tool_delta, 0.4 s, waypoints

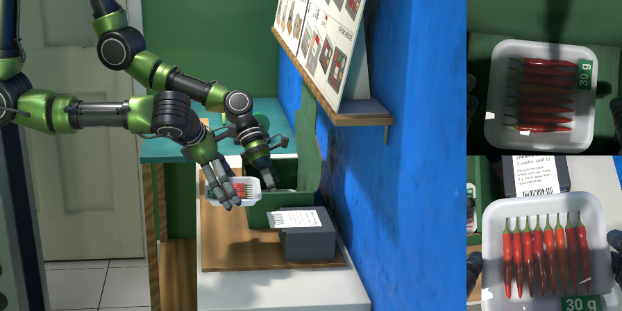R -6 554 1165, 52 86 1, 1 0 -100, 118, tips 0 -68 146, 12 67 147, -12 67 147. L 106 663 1371, 39 92 2, 7 0 -100, 126, tips 0 75 145, 12 -74 147, -12 -74 147. Base. Camera 724, 0 38 92, 100 0 0

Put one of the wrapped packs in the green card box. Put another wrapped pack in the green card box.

R517461511500500500485t500511502i500491502m500492502 L540483407500500500500t500500500i500501500m500500500 B500500500
